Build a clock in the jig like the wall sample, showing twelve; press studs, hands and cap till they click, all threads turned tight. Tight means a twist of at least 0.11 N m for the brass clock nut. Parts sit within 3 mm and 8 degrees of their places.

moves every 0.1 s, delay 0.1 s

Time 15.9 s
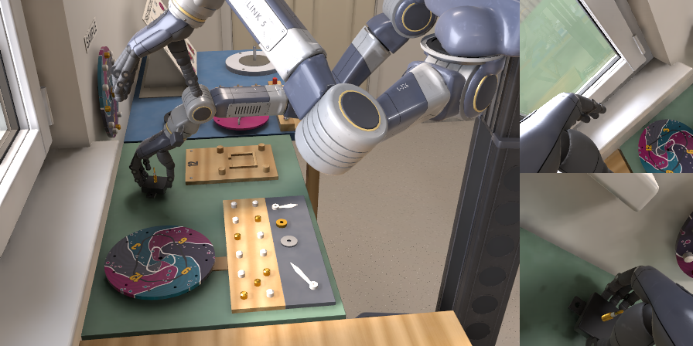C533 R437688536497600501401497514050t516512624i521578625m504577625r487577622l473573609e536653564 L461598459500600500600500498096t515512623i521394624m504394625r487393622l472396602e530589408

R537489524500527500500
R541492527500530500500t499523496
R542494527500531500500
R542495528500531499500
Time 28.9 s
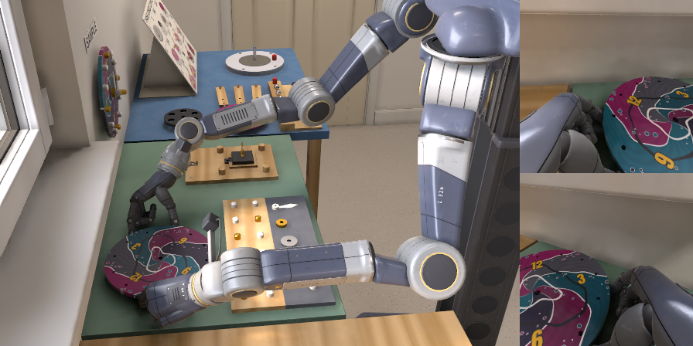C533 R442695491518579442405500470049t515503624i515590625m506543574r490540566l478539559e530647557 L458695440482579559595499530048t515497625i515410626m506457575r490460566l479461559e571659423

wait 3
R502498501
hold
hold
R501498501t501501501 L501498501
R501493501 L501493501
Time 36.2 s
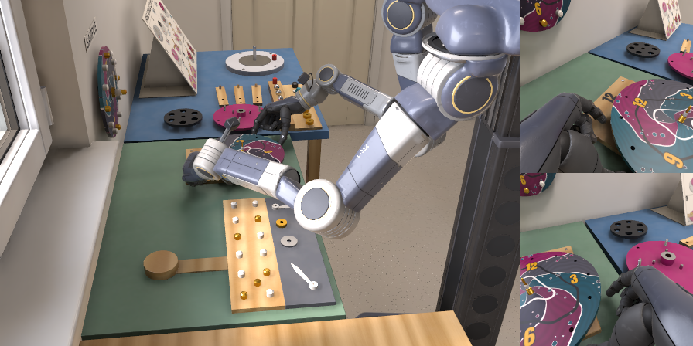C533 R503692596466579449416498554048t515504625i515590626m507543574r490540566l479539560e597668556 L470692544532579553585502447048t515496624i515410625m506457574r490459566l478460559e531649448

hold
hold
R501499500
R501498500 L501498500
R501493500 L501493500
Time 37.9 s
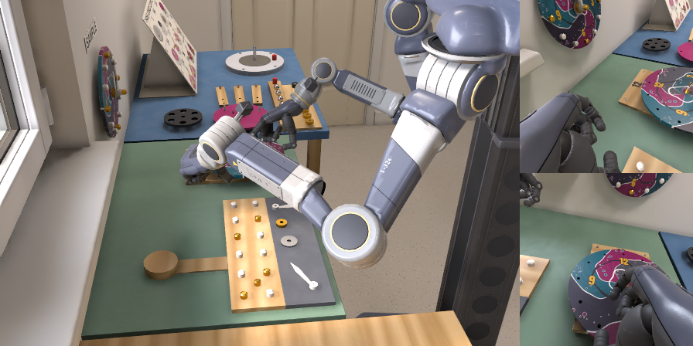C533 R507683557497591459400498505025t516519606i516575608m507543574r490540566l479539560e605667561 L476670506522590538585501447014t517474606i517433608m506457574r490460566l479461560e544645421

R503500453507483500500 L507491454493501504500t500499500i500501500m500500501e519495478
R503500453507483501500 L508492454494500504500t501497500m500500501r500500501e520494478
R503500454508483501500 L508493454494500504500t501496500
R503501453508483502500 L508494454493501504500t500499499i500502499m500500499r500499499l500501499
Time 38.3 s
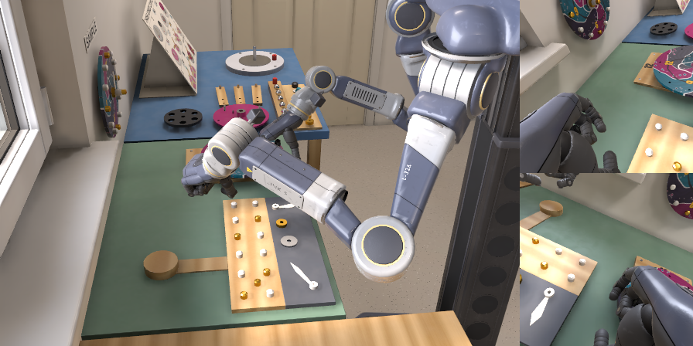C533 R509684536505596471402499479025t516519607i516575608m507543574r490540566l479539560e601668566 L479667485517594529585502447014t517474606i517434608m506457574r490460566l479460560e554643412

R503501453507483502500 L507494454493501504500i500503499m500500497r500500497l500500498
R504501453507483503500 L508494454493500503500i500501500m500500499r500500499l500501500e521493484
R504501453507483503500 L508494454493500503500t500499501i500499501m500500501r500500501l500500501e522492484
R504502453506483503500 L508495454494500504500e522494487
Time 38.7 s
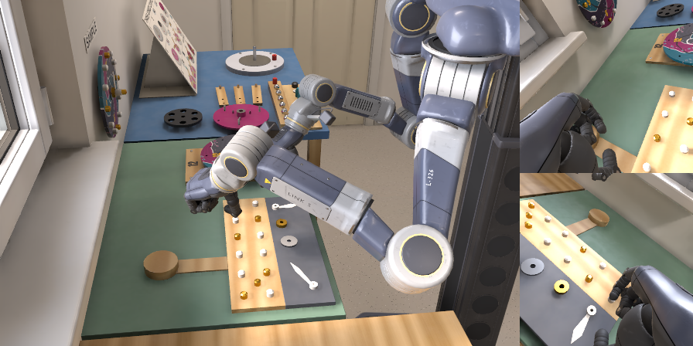C533 R511685516507598484411499454025t516519607i516575608m507543574r490540566l479539560e590670570 L483664465512598519584501446012t517473606i518435608m506457573r490460565l479461559e564641406

R505503454506483504500 L507495454494500504500i500499500e522495489
R505503454506483505500 L507495454493501504500e521494490
R504504455505484505500 L508495454493501504500e521494492
R504507461504486504500 L508495455493500504500e520495493
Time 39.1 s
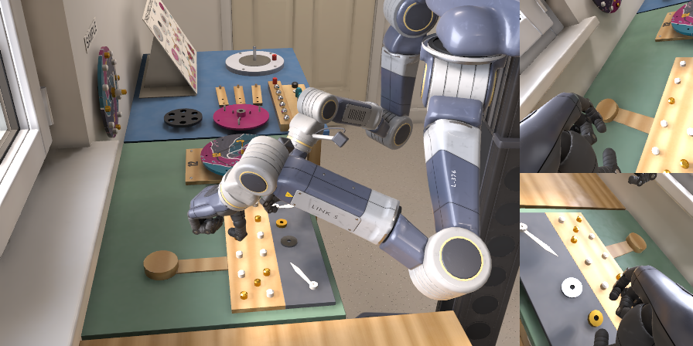C533 R514686496504600496426500433025t516519607i516575608m507543574r490540566l479539560e574670569 L486663444506599509584500445012t517472607i518434608m506457574r490460566l478461560e574639402

R504508469503488504500 L508496457494500504500e518495494
R503509483502493502500 L506497466495500503500
R502509495 L504497478496500502500
R501505501499500500500 L503498490
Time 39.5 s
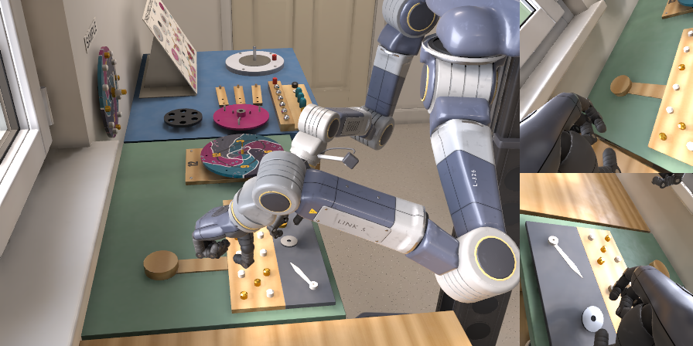C533 R515690485500600501436501423025t516519607i516575608m507543574r490540566l479539560e568669567 L489662427501600501584500445012t517472607i518434608m506457574r490460566l478461560e581637400

R500501502
hold
hold
hold
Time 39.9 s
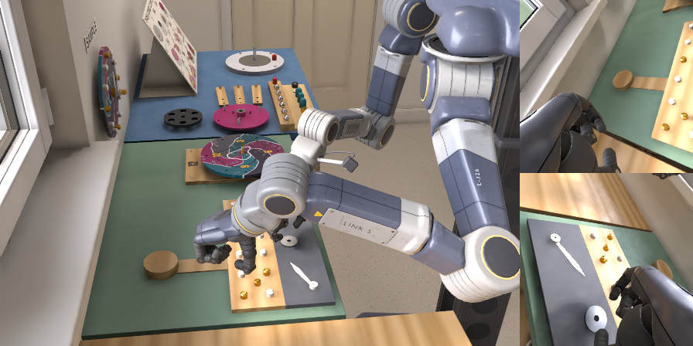C533 R515691485500600500436500423025t516519607i516575608m507543574r490540566l479539560e569669567 L489661425500600500584500445012t517472607i518434608m506457574r490460566l478461560e581637400

hold
R501500502 L501499502
hold
R501499502 L501499502
hold
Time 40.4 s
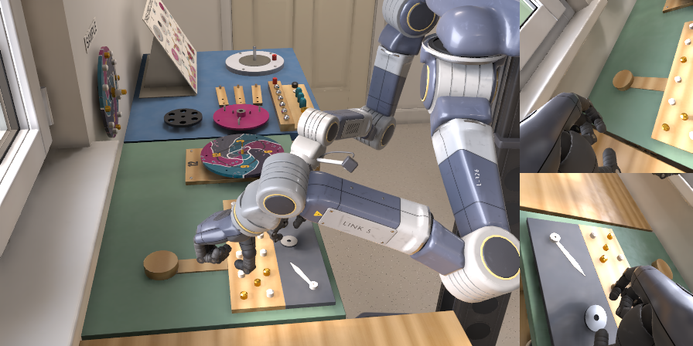C533 R515691485500600500436500423025t516519607i516575608m507543574r490540566l479539560e569669567 L489661425500600500584500445012t517472607i518434608m506457574r490460566l478461560e581637400

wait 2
R502505500
R502510500
R502512500
R502512500
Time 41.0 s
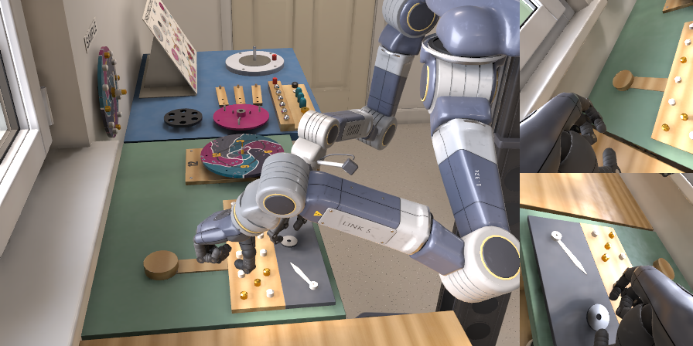C533 R515694485500600500436500423025t516519607i516575608m507543574r490540566l479539560e571669567 L489661425500600500584500445012t517472607i518434608m506457574r490460566l478461560e581637400

R501509500
R501507501
hold
hold
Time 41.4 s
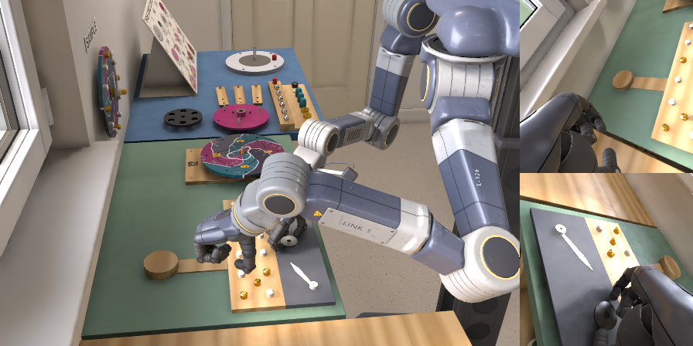C533 R515697485500600500436500423025t516519606i516575607m507543574r490540566l479539560e572669568 L489661425500600500584500445012t517472607i518434608m506457574r490460566l478461560e581637400

Rt501503500i501496501
Rt501504500
R501502501i501495501
Ri500495501
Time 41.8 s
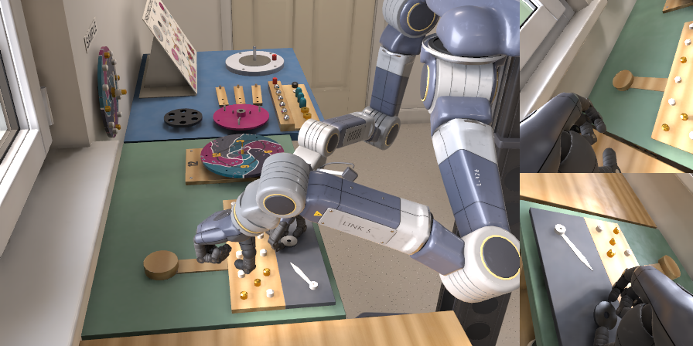C533 R515697485500600500436499423020t517522606i517571607m507543574r490540566l479539560e572669568 L489661425500600500584500445012t517472607i518434608m506457574r490460566l478461560e581637400

hold
Rt500503500i500495500
Rt500503500i500495500
Rt500500499i500499500l500500499
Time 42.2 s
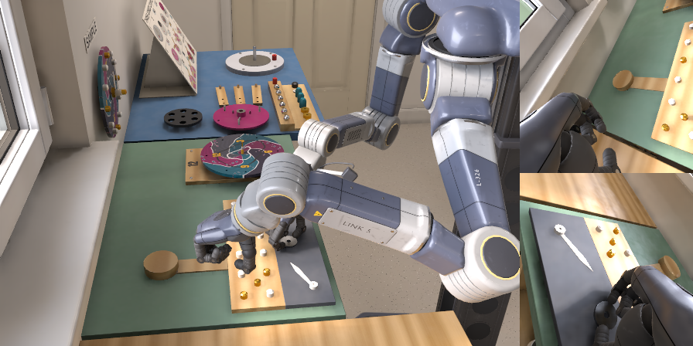C533 R515697485500600500436499423018t517523606i517568607m507543574r490540566l479539559e572669568 L489661425500600500584500445012t517472607i518434608m506457574r490460566l478461560e581637400

Rt500502499i501497499m500500497r500500497l500500498
Rt500503499l501500497
Rt500504499i500496499m500500497r500500497
Rm500500497r500500497l501500497
Rm500500497r500500497
Ri501495499m500500497r500500497l500500498
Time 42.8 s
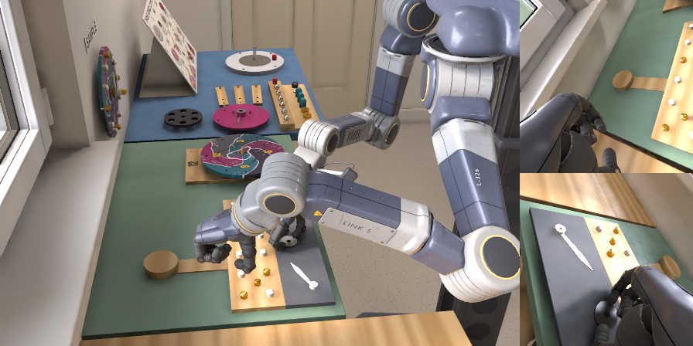C533 R515697485500600500436500423017t517524606i517569607m507543570r490540562l479539556e572669568 L489661425500600500584500445012t517472607i518434608m506457574r490460566l478461560e581637400

hold
Rt500502499m500500497r500501498l500501498
R501500501
R501498501
R502494501m500501499r499501498l500501499
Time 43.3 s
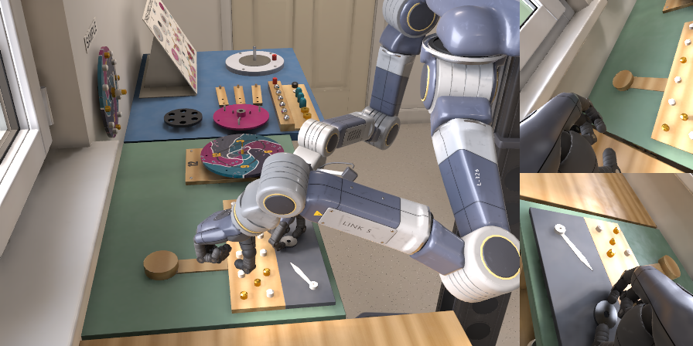C533 R515697485500600500436500423017t517524606i517568608m507543565r490541559l479540553e572669568 L489661425500600500584500445012t517472607i518434608m506457574r490460566l478461560e581637400

R501489503
R498483510500502501500
R495479520500504500500 L501499501
R491480533500507500500
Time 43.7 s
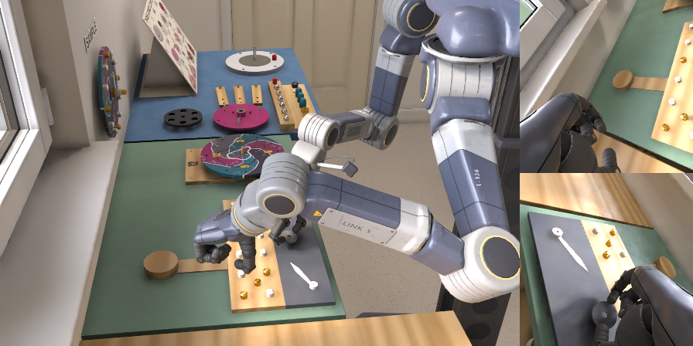C533 R514692488499600500434500425017t517524606i517568608m507544565r490542557l478541552e572669568 L489661425500600500584500445012t517472607i518434608m506457574r490460566l478461560e581637400

R488482543500509500500
R487485548500510500500
R486488549500510500500
R486490550500510500500
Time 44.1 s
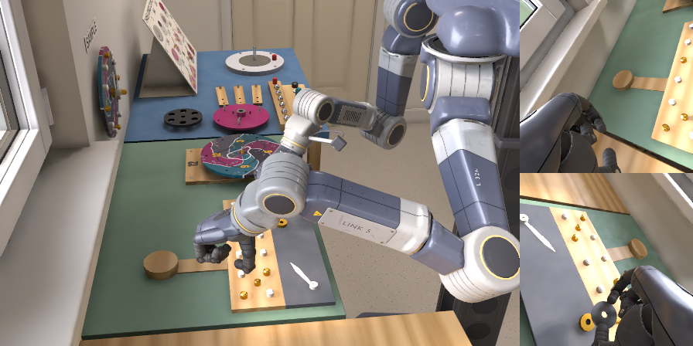C533 R508685506499600500425499434017t517524606i517568608m507544565r490542557l478541552e579670570 L489661425500600500584500445012t517472607i518434608m506457574r490460566l478461560e581637400

R486491550500510500500
R486492550501511500500
R486494549501511500500
R485494550500511500500
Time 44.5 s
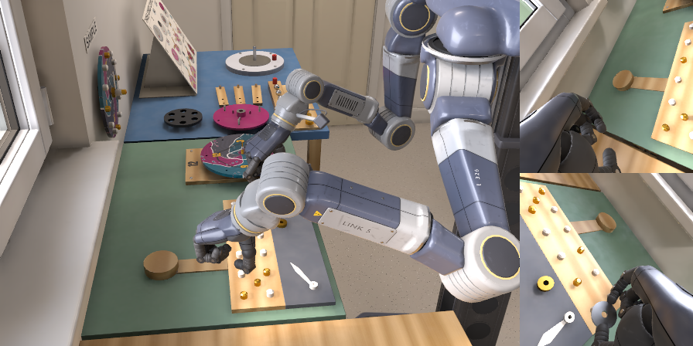C533 R501681527499600500415499447017t517524606i517568608m507544565r490542557l478541552e582670569 L489661425500600500584500445012t517472607i518434608m506457574r490460566l478461560e581637400

R486494550500511500500
R486495550500510500500
R486496550500510500500
R485497550501511500500
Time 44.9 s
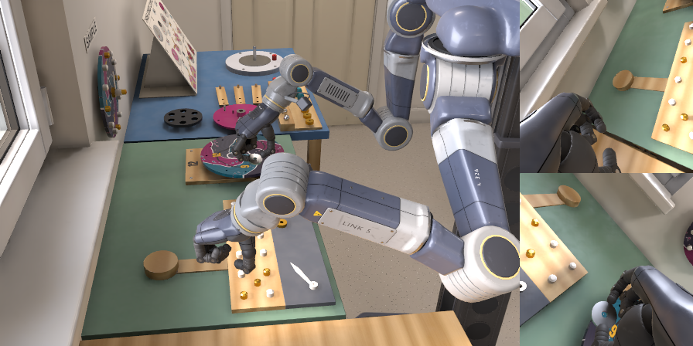C533 R493679548500600499408500461017t517524606i517568608m507544565r490542557l478541552e580670570 L489661425500600500584500445012t517472607i518434608m506457574r490460566l478461560e581637400

R486498548501511500500
R488499542500509500500
R491502532500507500500
R496506518
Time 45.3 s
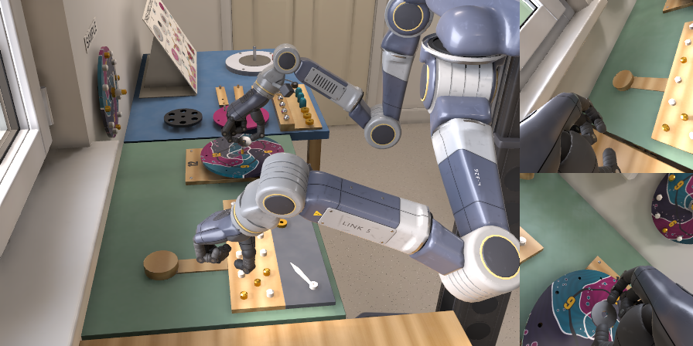C533 R486679567500600500403500475017t517524606i517568608m507544565r490542557l478541552e575670571 L489661425500600500584500445012t517472607i518434608m506457574r490460566l478461560e581637400

R500508506
R501506500
hold
hold
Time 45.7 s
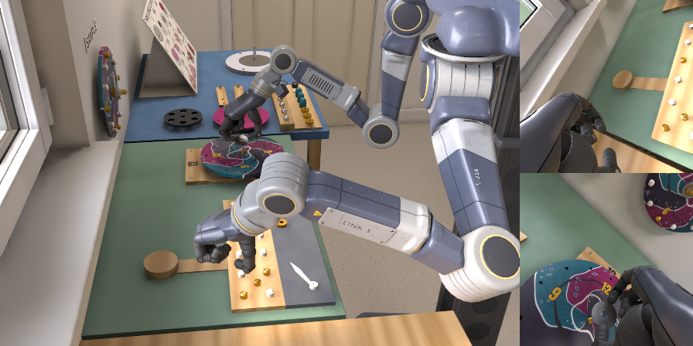C533 R485681570500600500403500477017t517524606i517568608m507544565r490542557l478541552e576670571 L489661425500600500584500445012t517472607i518434608m506457574r490460566l478461560e581637400

hold
R501500502497500499500
R501500502494500499500
R501500503492500499500
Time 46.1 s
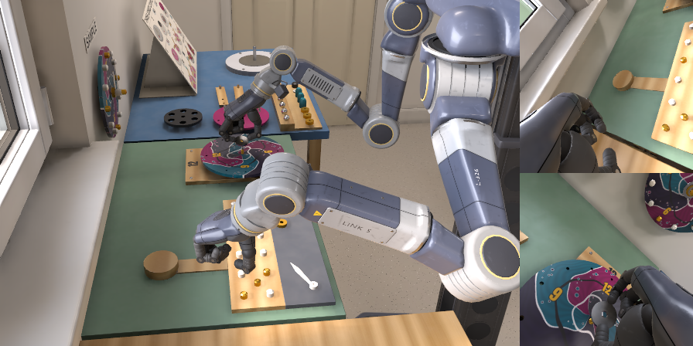C533 R485681570501600497403500477017t517524606i517568608m507544565r490542557l478541552e575670571 L489661425500600500584500445012t517472607i518434608m506457574r490460566l478461560e581637400

R501502503493500498500
R501506502496500499500
R501510500
R501512500
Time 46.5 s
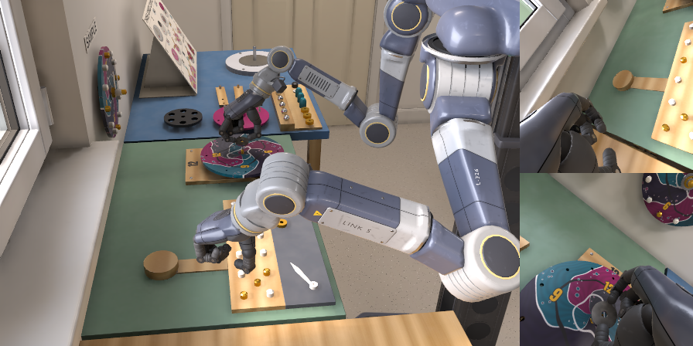C533 R486683570503599489403500477017t517524606i517568608m507544565r490542557l478541552e575670571 L489661425500600500584500445012t517472607i518434608m506457574r490460566l478461560e581637400

R501512500
R501511501
R501509501t499502499i500496498r500501500
R501507501t500501500i500499500r500501500
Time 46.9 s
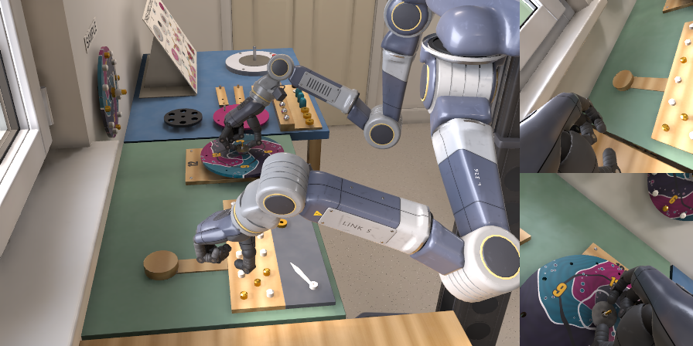C533 R486688570503599489403500477017t518524606i517568608m507544565r490542557l478541552e577670570 L489661425500600500584500445012t517472607i518434608m506457574r490460566l478461560e581637400

R501505501t500499500i500501500r500499500
R501503501t500497500i500502500r500499500
Rt500496501i500504500
Rt499495500i499506500m500499504r500500502l500499502
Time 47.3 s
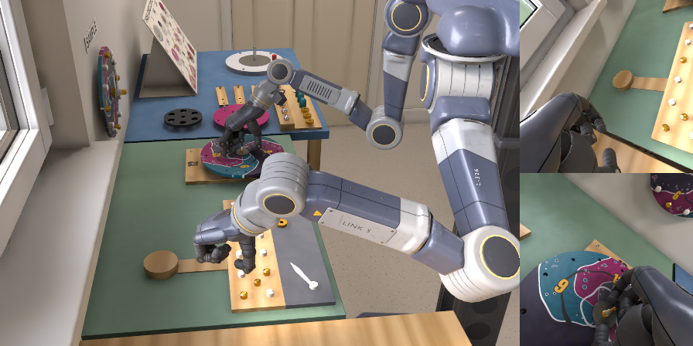C533 R486690571503599490403500477019t517522607i517569608m507544565r490541558l478541552e578670570 L489661425500600500584500445012t517472607i518434608m506457574r490460566l478461560e581637400

Rm500500506r500498503l501498503
Rm500500506r500499506l500499505
R500498500m500500505
R500493500m500500504l500500503
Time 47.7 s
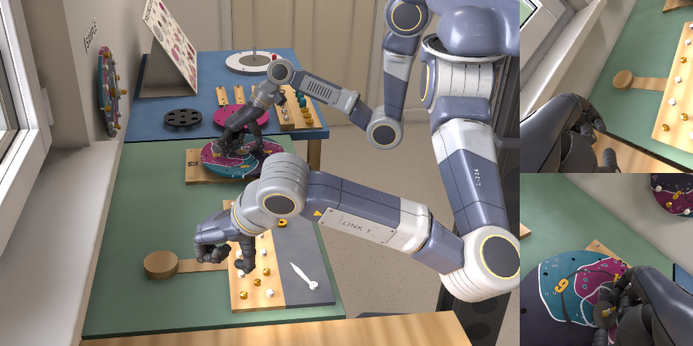C533 R486690571503599490403500477026t517518607i516575608m507544571r490540562l478539556e578670570 L489661425500600500584500445012t517472607i518434608m506457574r490460566l478461560e581637400

R501487499r500500502
R504484492500497500500r500500502l501500502
R507483482500492500500t500504500i500496500
R511488470501487500500t500502499i500498499
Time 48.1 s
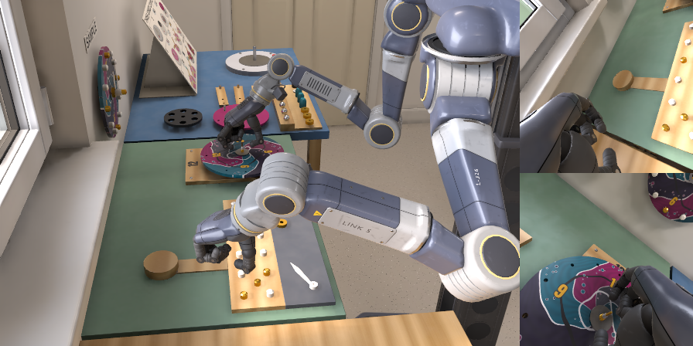C533 R486685568503599490404500473026t516518607i516575608m507544574r490540565l479539559e576670571 L489661425500600500584500445012t517472607i518434608m506457574r490460566l478461560e581637400

R514494460502483501500t500504499i501496499m500500497r500501498l500500498
R515499455502481501500t500501500i500499500m499500500r500500501l500499500
R516500454501481501500i500497500m499500500r500500499l500500499
R516500454501481501500i500499501m500500502r500500501l500500501
